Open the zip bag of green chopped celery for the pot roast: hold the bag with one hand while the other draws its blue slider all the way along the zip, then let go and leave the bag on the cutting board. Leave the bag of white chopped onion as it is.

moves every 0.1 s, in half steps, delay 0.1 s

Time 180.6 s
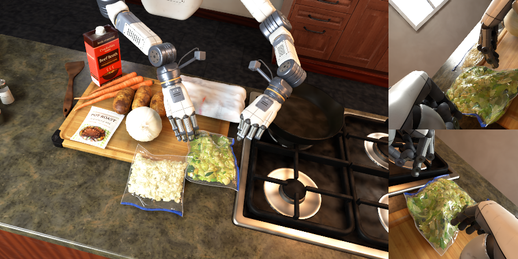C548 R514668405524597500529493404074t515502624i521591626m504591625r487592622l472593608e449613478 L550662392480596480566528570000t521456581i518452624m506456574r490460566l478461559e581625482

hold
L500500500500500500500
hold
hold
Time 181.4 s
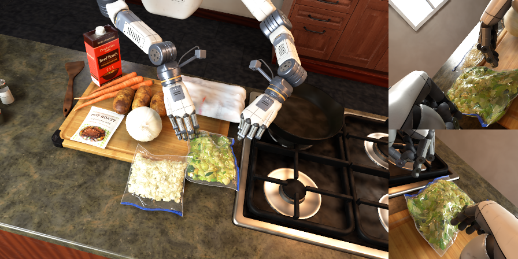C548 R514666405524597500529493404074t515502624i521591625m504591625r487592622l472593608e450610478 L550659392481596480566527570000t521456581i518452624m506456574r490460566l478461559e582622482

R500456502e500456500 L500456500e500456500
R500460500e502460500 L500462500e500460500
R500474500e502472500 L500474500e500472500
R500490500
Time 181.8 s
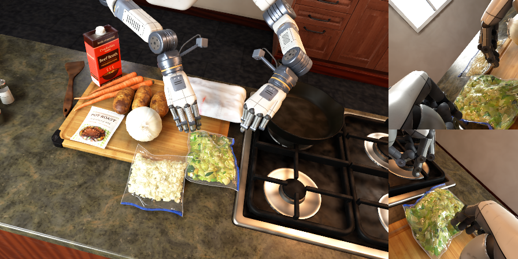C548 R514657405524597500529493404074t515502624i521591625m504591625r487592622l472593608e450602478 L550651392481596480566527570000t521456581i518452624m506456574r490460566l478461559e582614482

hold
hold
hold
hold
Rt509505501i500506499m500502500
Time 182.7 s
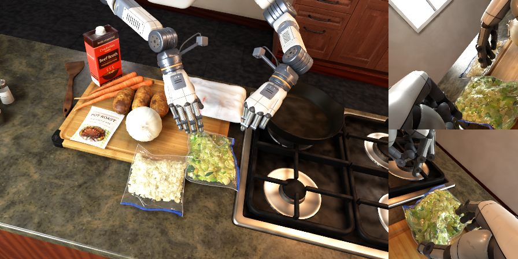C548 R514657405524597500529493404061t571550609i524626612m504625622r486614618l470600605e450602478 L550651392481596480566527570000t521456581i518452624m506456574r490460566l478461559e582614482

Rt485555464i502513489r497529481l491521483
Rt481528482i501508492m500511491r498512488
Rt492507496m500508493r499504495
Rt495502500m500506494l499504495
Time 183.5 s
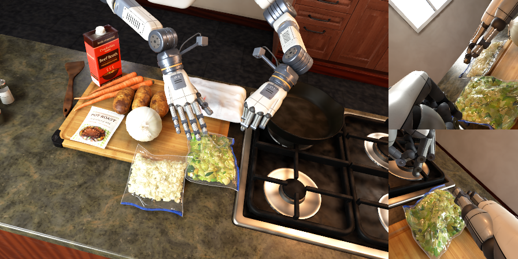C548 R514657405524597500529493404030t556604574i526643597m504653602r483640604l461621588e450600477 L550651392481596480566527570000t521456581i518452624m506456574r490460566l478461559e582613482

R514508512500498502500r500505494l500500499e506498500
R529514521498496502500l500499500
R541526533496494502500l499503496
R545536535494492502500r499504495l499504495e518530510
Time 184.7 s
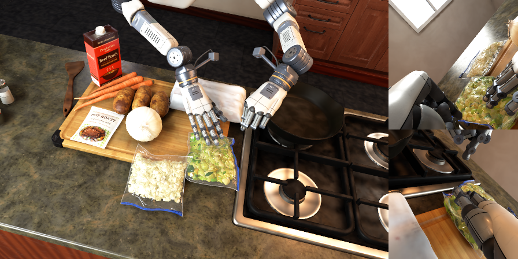C548 R526677415521598495538487408030t556604574i526643597m505654601r482645598l461620589e460611483 L550651392481596480566527570000t521456581i518452624m506456574r490460566l478461559e582614482

R498528504504500502500r501500499
R494520508506502504500m499498502r501500499e508498500
R490514516512504506500m499497504r500499499e494496496
R487508522518508508500m499496505r500499499e486498496
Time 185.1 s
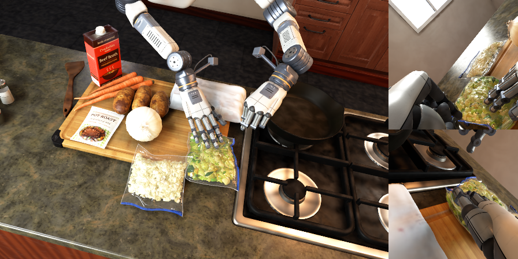C548 R526680415520598495537487408032t556604574i526643597m506657597r483647595l461620589e461612483 L550651392481596480566527570000t521456581i518452624m506456574r490460566l478461559e582614482

R483504528520510507500m498494507r500498499e478504497
R479502531520510507500m497492509r499498499e478506499
R479502529520510507500m497491511r499497500e482504498
R483502524520510505500m496489512r499496503e490502500
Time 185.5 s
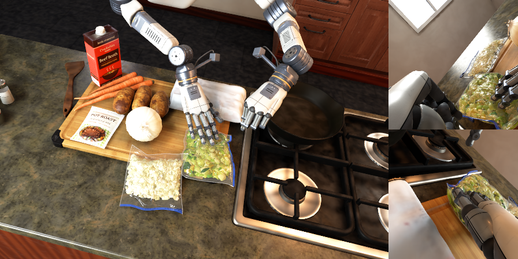C548 R523678420516599502532497405032t556604574i526643597m506659595r483648590l461620588e457612482 L550651392481596480566527570000t521456581i518452624m506456574r490460566l478461559e582614482

R484506518518508506500m496488514r499497505
R486514514m496487515r499496506
R490520508m496487515r498496507
R492524506m496485516r498495508
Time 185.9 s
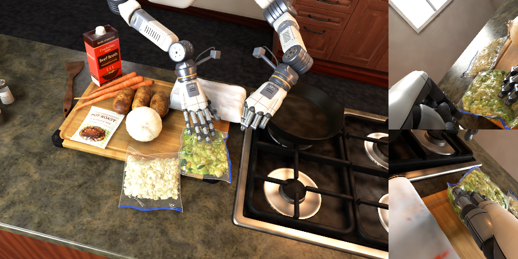C548 R522678422514599505530501405032t556604574i526643597m505658597r483649591l461621588e456612482 L550651392481596480566527570000t521456581i518452624m506456574r490460566l478461559e582613482

Rm496485516r498493509
Rm496484516
Rm497484516r498492509
Rm497484516r498492509
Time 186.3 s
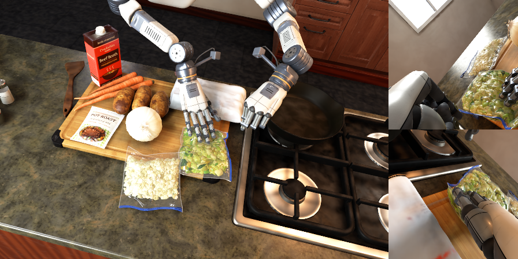C548 R523678422515599504530500405030t556604574i526643597m504655600r482648593l461621588e456612483 L550651392481596480566527570000t521456581i518452624m506456574r490460566l478461559e582613482

Rr499492510
Rm498484515r499491510
Rr499491510
Rr499491510
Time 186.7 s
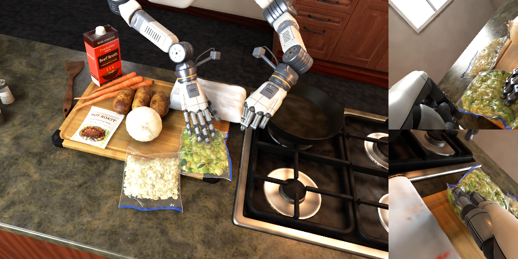C548 R523678422515599504530499405029t556604574i526643597m504653602r482646595l461621588e456612483 L550651392481596480566527570000t521456581i518452624m506456574r490460566l478461559e582613482

hold
Rr499491510
hold
Rr499490510
Rm498487512
Rr498490510
hold
Rm498488511
Rr499490510
Rm499489511
Rm499489510
hold
Rm499490510
Rl500499500
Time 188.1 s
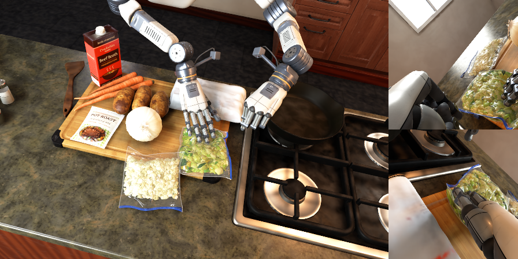C548 R522678421515599504530499405029t556604574i526643597m504652603r482645597l461621588e456612483 L550651392481596480566527570000t521456581i518452624m506456574r490460566l478461559e582613482

Rm499490509
Rm498491509r499490511l500499500
Rl499504494
Rr499489511l499506493
Rm498491509r499491509l499505493
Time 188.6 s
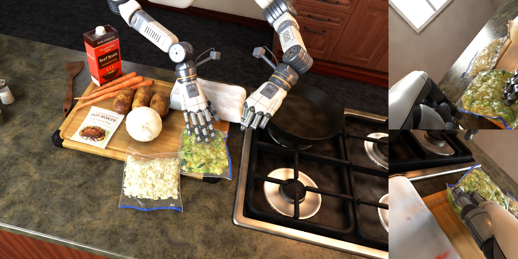C548 R522678422515599504530499405029t556604574i526643597m504653603r482646597l461620589e456612483 L550651392481596480566527570000t521456581i518452624m506456574r490460566l478461559e582613482

Rr499491509l500502497
Rm498492508r499489510l500499500
Rl500499500
Rm498492507l500502497
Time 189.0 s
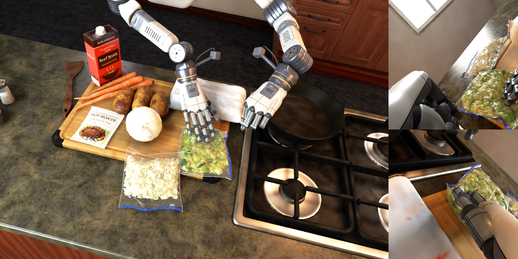C548 R522678422515599504530499405029t556604574i526643597m504652603r482645597l461620589e456612483 L550651392481596480566527570000t521456581i518452624m506456574r490460566l478461559e582613482

hold
hold
Rm498493507
hold
hold
Rm498493507
hold
Rr500490510
hold
Rm498493507
hold
Rm497494507
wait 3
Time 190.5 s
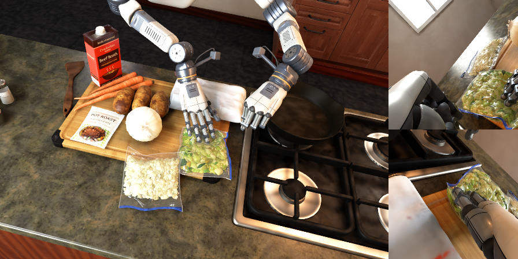C548 R522678422514599504530500405030t556604574i526643597m505653602r482645598l461620588e456613483 L550651392481596480566527570000t521456581i518452624m506456574r490460566l478461559e582613482

Rr501490510
hold
hold
hold
hold
Rm497493507
hold
hold
Rm496493507r501491509
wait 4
L496530486500488504500
L489560474498476510500
L485572470496472512500
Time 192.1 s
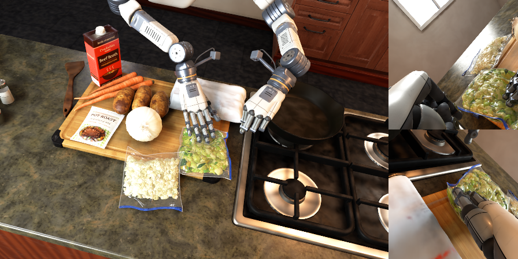C548 R522678422514599504530500405030t556604574i526643597m505653602r482645598l461621588e456613483 L549657389479595478559530575000t521456581i518452624m506456574r490460566l478461559e579617482

Rm495493507 L487566472496472512500
Rl499502497 L492542482498482508500
L498516494
L500502498
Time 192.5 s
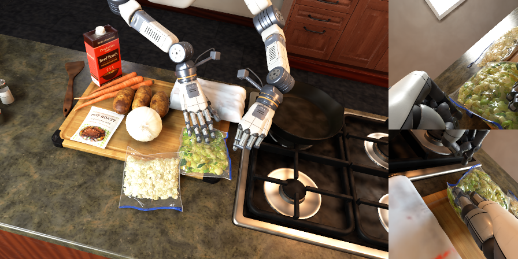C548 R522678422514599504530500405029t556604574i526643597m505653602r482645598l461620588e456613483 L547666386477594474546534582000t521456581i518452625m506456574r490460566l478461559e575621482

Rm495494507
Rr502492509
hold
hold
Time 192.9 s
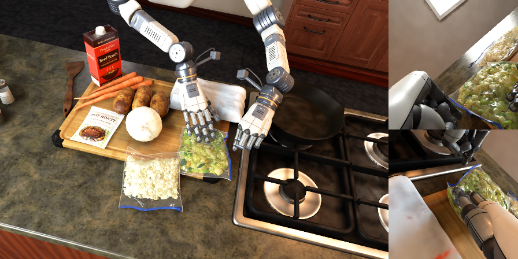C548 R522678422514599504530500405030t556604574i526643597m505654602r482645598l460620588e456613483 L547666386477594474546534582000t521456581i518452625m506456574r490460566l478461559e575621482

hold
Rm495493506r502491508
hold
Rm494493506
hold
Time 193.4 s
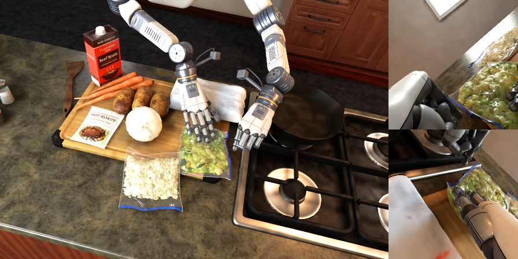C548 R522679422514599504530500405030t556604574i526643597m505653601r482645597l460620588e456613483 L547666386477594474546534582000t521456581i518452625m506456574r490460566l478461559e575621482

Rm494493507
hold
hold
hold
Rm494493508r502492509
hold
hold
hold
hold
Rm493492508
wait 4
Rm493492507
hold
hold
hold
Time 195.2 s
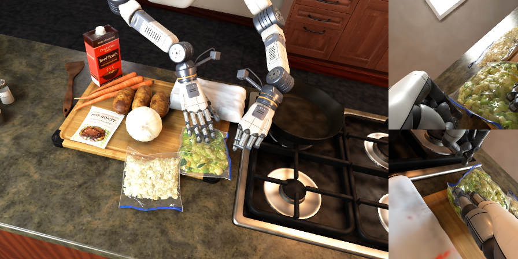C548 R522678422514599504530500405030t556604574i526643597m505653602r482645598l460620588e456613483 L547666386477594474546534582000t521456581i518452625m506456574r490460566l478461559e575621482

hold
Rr503491508
hold
hold
Rm493493508r503492508
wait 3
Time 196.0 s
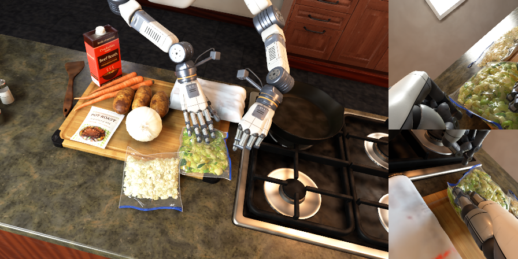C548 R522678422514599504530500405030t556604574i526643597m505654602r482645597l460620588e456613483 L547666386477594474546534582000t521456581i518452625m506456574r490460566l478461559e575621482

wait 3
Rm493492507
hold
hold
Rr503492509
hold
hold
Rr504492509
hold
Rm492492508
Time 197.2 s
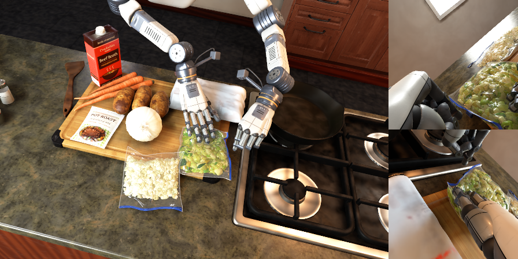C548 R522678422514599504530500405030t556604574i526643597m505653602r482645598l460620588e456613483 L547666386477594474546534582000t521456581i518452625m506456574r490460566l478461559e575621482

hold
Rr503492508
Rr503493507
Rr504492507
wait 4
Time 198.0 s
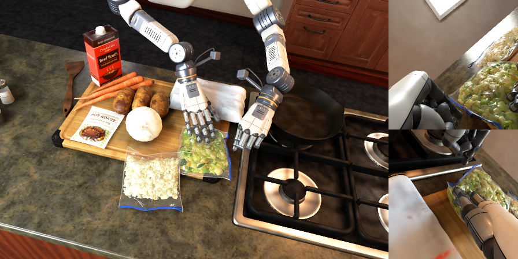C548 R522678422514599504530500405030t556604574i526643597m505653602r482645597l460621588e456613483 L547666386477594474546534582000t521456581i518452625m506456574r490460566l478461559e575621482

hold
hold
Rr504493508
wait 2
Rm492493508
Rr504492508
hold
Rm492492507
Rm492493506
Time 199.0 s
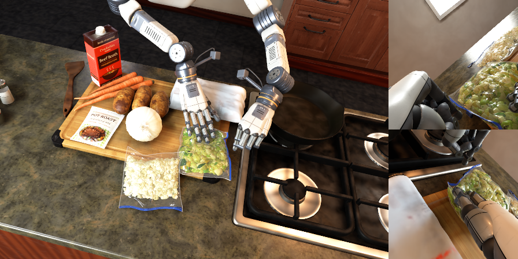C548 R522678422514599504530500405030t556604574i526643597m504653603r482645598l460621588e456613483 L547666386477594474546534582000t521456581i518452625m506456574r490460566l478461559e575621482

hold
Rm492493506
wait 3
R492516506
hold
hold
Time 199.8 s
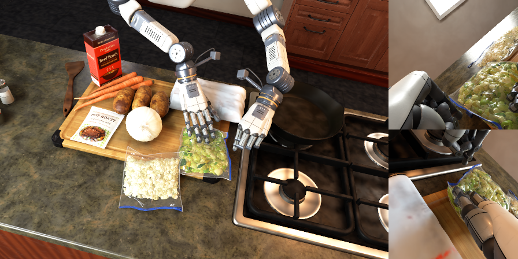C548 R523679422514599504530500405030t556604574i526643597m504653602r482645597l460621588e456613483 L547666386477594474546534582000t521456581i518452625m506456574r490460566l478461559e575621482

Rm491493507
hold
hold
hold
hold
Rr504493508
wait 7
Rr504492507
hold
hold
Rr504493507
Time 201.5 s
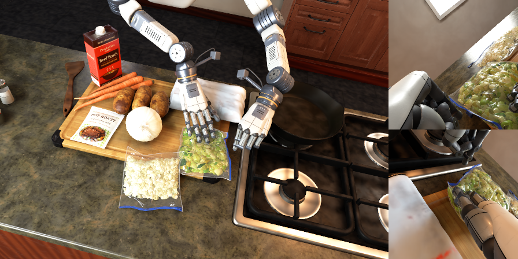C548 R523679422514599504530500405030t556604574i526643597m504653602r482645597l460621588e456613483 L547666386477594474546534582000t521456581i518452625m506456574r490460566l478461559e575621482

Rl500502497
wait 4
Rr504493508
Rm491494506 L500504500500496502500
L498510508502488510500
L498518514502482516500
L498524516500478518500
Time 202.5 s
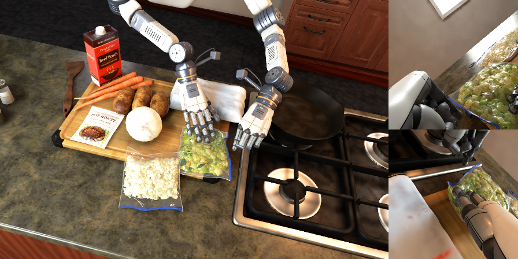C548 R523679422514599504530500405030t556604574i526643597m504653602r482645597l461621588e456613483 L547667387474593473540536584000t521456581i518452625m506456574r490460566l478461559e576623485

L496524516500478518500
L490522510502484516500
L488516502502490510500
L488508496500494504500
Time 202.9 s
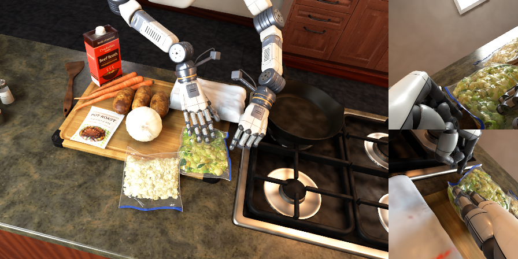C548 R523679422514599504530500405030t556604574i526643597m504653602r482645597l461621588e456613483 L545671390467589470523539589000t521456581i518452625m506456574r490460566l478461559e577627490

L492502492
L494502486
L495502478502498500500i499499500
L495500472502496500500
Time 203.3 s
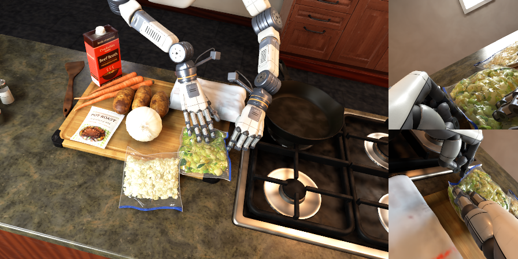C548 R523679422514599504530500405030t556604574i526643597m504653602r482645598l461621588e456613483 L543671388466589469521539589000t521456581i518453624m506456574r490460566l478461559e575627488

L495500468500494500500
L495498464500494500500i499498501
L493498458500492500500i499493502
Rr505493507 L493498456498492500500i498492503
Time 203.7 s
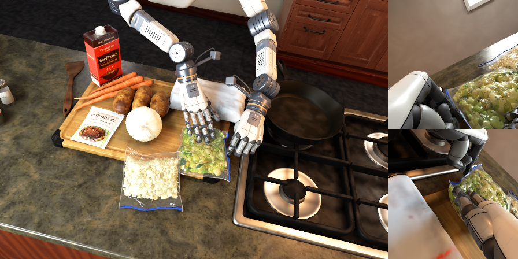C548 R523679422514599504530500405030t556604574i526643597m504653602r482645598l461621588e456613483 L543671382468589469518538591000t521457581i518459622m506456574r490460566l478461559e570626482

L493500458498492500500i498493503
L493500458500492500500i498490504
L493502460500492500500
L493504464500494500500i498491503
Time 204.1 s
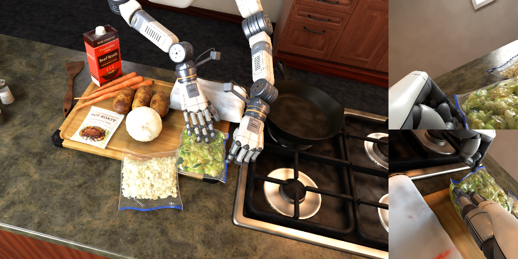C548 R522679422514599505530500405030t556604574i526643597m504654602r482645598l461621588e456613483 L542670374469589466513539591000t521456581i518454624m506456574r490460566l478461559e563624475

L495502468500494500500i498492502
L497500474i498492502
L498502482i499495501
L498502490500498498500i499496501
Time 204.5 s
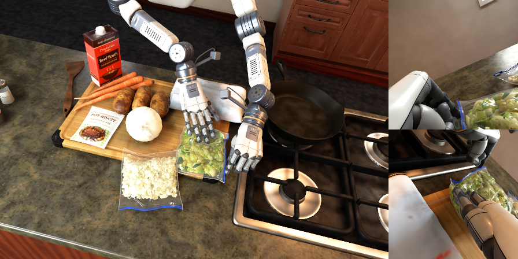C548 R522679422514599504530500405030t556604574i526643597m504654602r482645598l461621588e456613483 L541670368470589465509539592000t521456581i517450625m506456574r490460566l478461559e556620469

Li499497501
hold
Rm491493506 Li499499500
Li500501500
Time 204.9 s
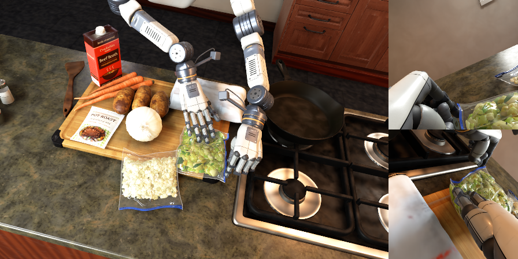C548 R522679422514599504530500405030t556604574i526643597m504654602r482645598l461621588e456613483 L541670367471589465509539592000t521456581i516447626m506456574r490460566l478461559e556620469

Li500502500
Rr505494506
Li500502499
Li500502500
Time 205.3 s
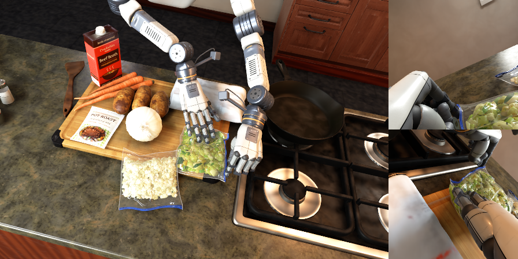C548 R522679422514599504530500405030t556604574i526643597m504653602r482644598l461621588e456613483 L541670367471589465509539592000t521456581i517451625m506456574r490460566l478461559e556620469

hold
hold
Rr505495506
Li500501500
Li500502500
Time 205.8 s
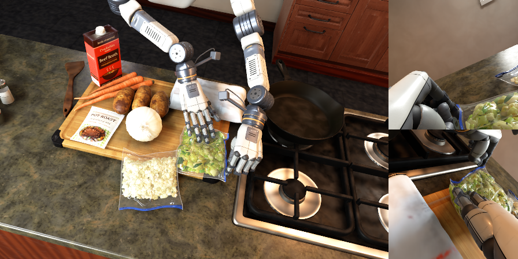C548 R522679422514599505530500405030t556604574i526643597m504653602r482645598l461621588e456613483 L541670367471589465509539592000t521456581i517451625m506456574r490460566l478461559e556620469

Li500501500
hold
hold
Rm491494507
hold
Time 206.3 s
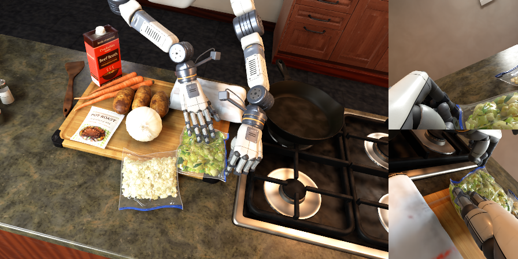C548 R522679422514599505530500404030t556604574i526643597m504654602r482645598l461621588e456613483 L541670367471589465509539592000t521456581i517452625m506456574r490460566l478461559e556620469

Rr504495505
Rm492494506
Rm492496504r504495505
hold
Rm492495504
Rm492495504
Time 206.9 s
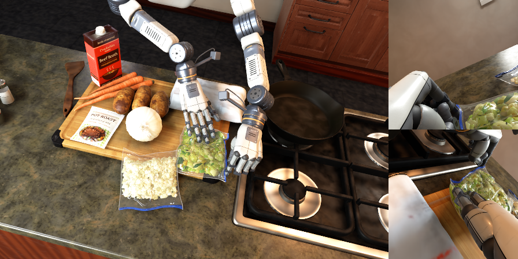C548 R522679422514599505530500404030t556604574i526643597m504654601r483645597l461621588e456613483 L541670367471589465509539592000t521456581i517452625m506456574r490460566l478461559e556620469

Rm492494505
Rm492493506
Rm492493507
hold
Li500501500
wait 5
Rm493493507
hold
hold
Rr503495506
Li500499500
hold
